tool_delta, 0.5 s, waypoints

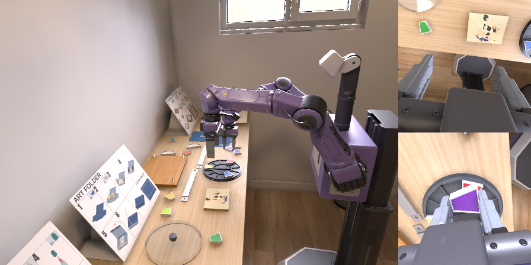R 130 714 1379, -1 100 0, 96 1 -28, 42. L 29 498 956, 0 100 0, 23 0 97, 94. Base. Camera 816, -2 41 91, 100 6 0

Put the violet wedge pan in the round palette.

R415552542499499489490 L500500500500500500500 B500500500
